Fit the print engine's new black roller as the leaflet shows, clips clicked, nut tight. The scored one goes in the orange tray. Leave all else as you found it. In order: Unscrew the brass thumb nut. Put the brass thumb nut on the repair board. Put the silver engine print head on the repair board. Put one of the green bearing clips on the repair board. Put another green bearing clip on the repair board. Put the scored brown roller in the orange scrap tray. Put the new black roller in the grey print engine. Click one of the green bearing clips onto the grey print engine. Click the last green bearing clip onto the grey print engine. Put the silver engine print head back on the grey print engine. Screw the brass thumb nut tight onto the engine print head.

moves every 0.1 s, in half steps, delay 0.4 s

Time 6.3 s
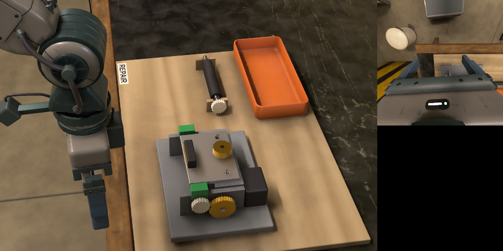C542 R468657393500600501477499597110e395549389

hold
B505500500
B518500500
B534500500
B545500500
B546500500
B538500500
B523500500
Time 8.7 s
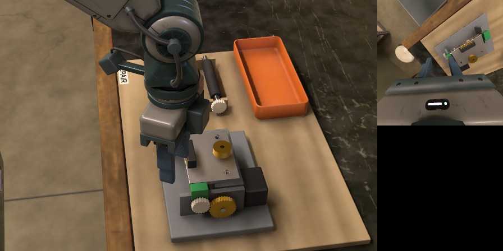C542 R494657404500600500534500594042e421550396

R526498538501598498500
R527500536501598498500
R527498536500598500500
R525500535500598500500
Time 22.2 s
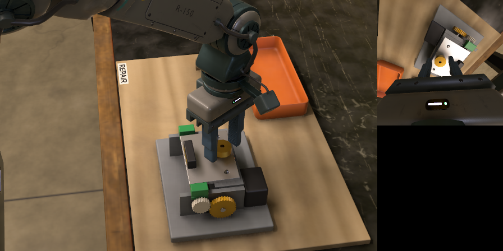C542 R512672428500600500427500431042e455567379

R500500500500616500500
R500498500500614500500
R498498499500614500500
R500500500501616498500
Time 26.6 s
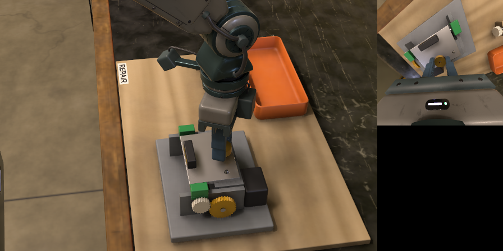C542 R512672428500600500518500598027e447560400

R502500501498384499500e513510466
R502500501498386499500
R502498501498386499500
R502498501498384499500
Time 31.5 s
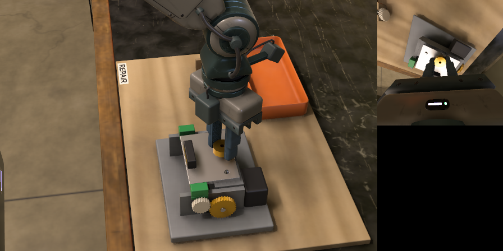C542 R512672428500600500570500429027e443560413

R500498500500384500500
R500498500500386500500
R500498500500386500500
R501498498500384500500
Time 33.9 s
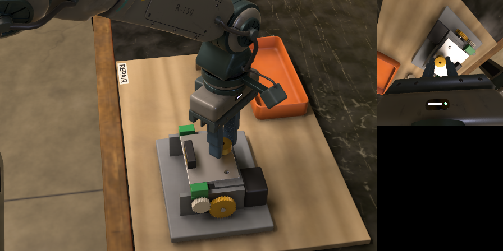C542 R512671428500600500440500420027e455567377

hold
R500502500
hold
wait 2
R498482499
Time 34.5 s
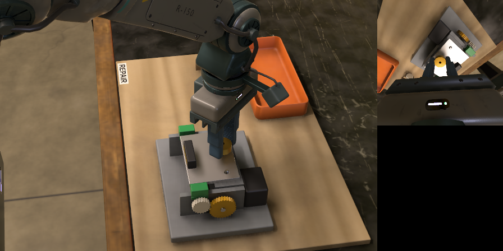C542 R512671428500600500442500419027e455567377

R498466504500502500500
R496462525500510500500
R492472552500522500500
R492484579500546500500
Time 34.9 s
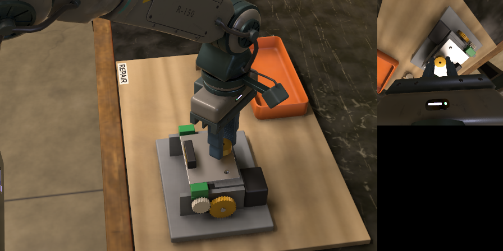C542 R512671428500600500442500419027e456567377

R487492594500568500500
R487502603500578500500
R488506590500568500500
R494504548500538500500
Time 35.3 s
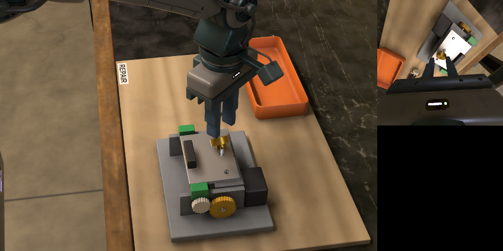C542 R511664435500600500433500426028e453565381

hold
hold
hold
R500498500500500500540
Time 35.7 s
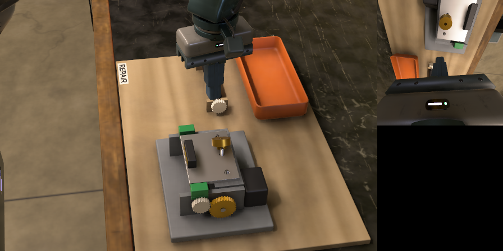C542 R508665454500600499406499467000e456566395

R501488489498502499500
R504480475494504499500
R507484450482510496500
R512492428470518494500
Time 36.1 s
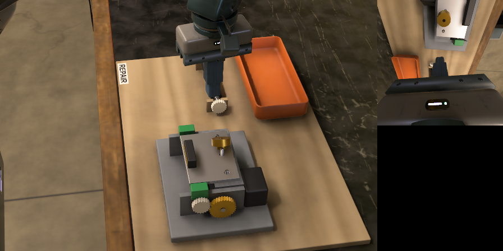C542 R508665454500600500405500468000e456566396

R511500420464522491500
R509508424466522492500
R506518447479514494500
R504524473
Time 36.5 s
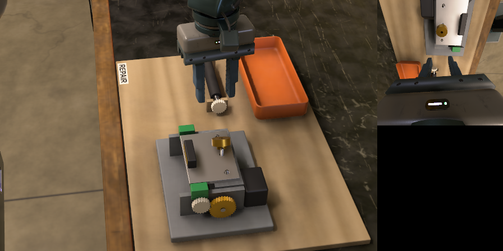C542 R509662447502600491404499474040e453564396

R503518490
hold
hold
hold
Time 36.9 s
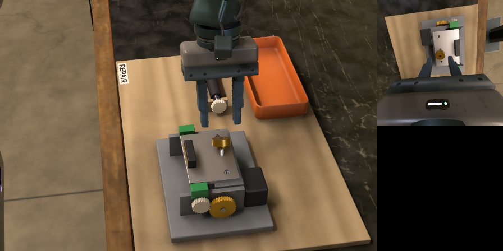C542 R511664433504596472401500486040e452563399

hold
R498510499
R499520497
R500528496
R501528494
R499522493
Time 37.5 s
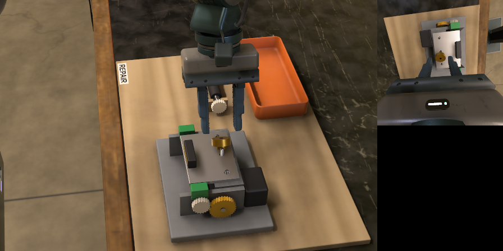C542 R511666433504596472401500486040e453564399

R501516494
hold
R500502500499500502460
hold
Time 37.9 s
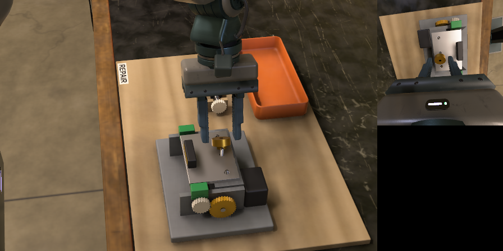C542 R511671432504596472401500486040e455565399

R502498501
R511490501502500501500
R525482504508500502500
R549486509525500504500
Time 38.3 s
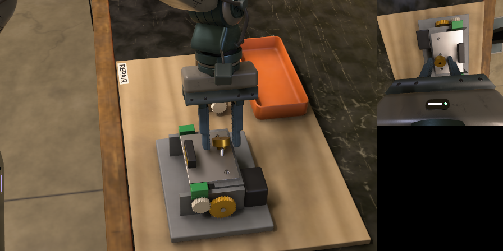C542 R511673431504596472401500486027e456566399

R572494513544500506500
R584498515550500507500e549542428
R588500517551500505500
R587504519553500506500
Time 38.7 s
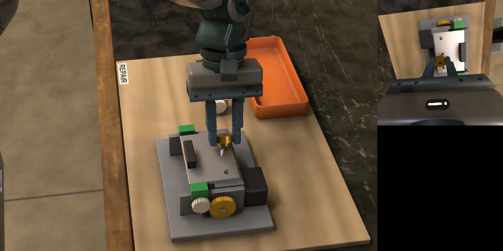C542 R514671432503596474401499486027e457567399

R580512515550500507500
R556534508531500504500
R528554503513500500500
R508566502
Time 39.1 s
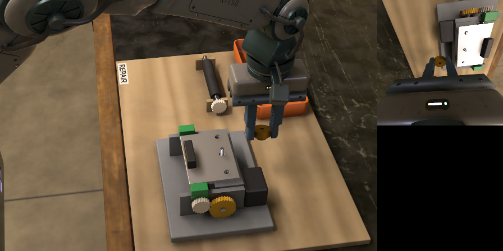C542 R530670435498600505401499485027e466574386

R503566499
R501558498
R500546500
R497532501
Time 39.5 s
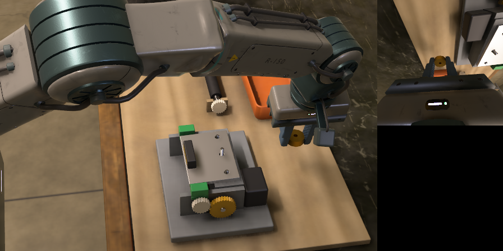C542 R542675437494596528401499485027e476587378

R500522500
hold
hold
R500504500500500500513
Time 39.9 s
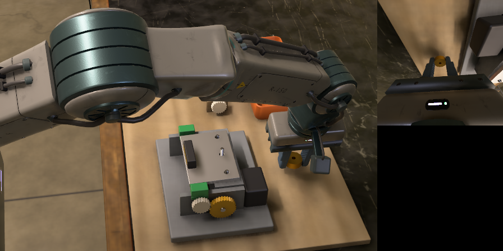C542 R542688437495596529401499485027e479593378

hold
hold
hold
R501498498
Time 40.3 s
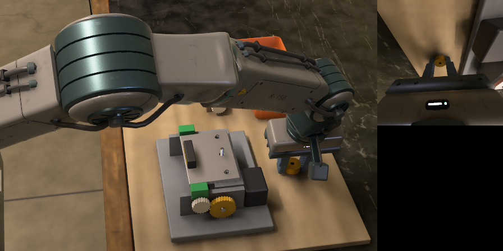C542 R542691437495596529401499485027e480594378

R500486496
R502472492
R501466489
R503468490
R501480494
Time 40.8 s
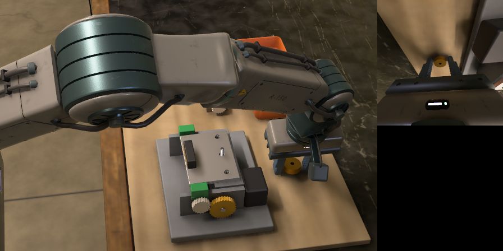C542 R542691437495596529401499485040e480594378

hold
hold
hold
R500482500
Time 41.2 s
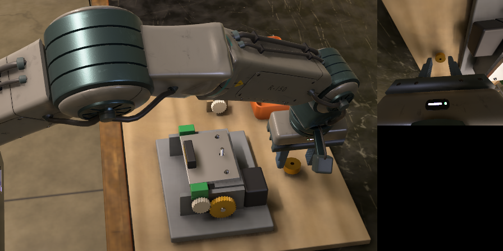C542 R543685435495596529401500485040e478591376

R500460500
R494434499
R484420496497500501490
R459424493494500499500
R431444486486500497500
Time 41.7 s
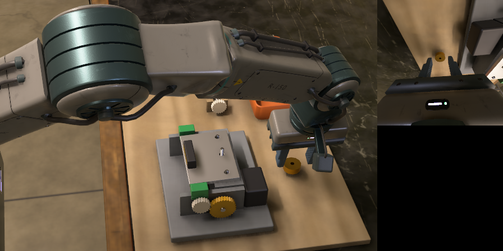C542 R542684435495596529401499485040e477590376

R411470480481500497500
R403488480479500498500
R399498478479498498500e427440512
R399500478479498496500
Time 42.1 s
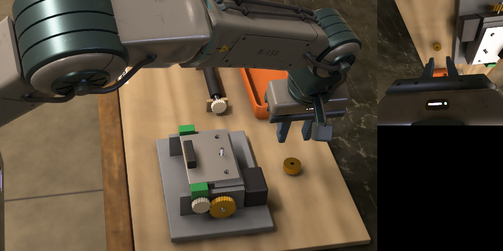C542 R539669434495596527401499485030e470581377

R405502479481498497500
R416502480480500499500
R439506487487500500500
R462510495
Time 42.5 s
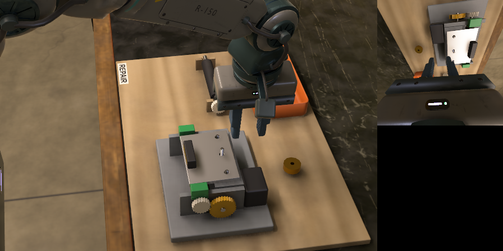C542 R519665430498599513401500485030e455566379

R484508496
R495504497
hold
hold
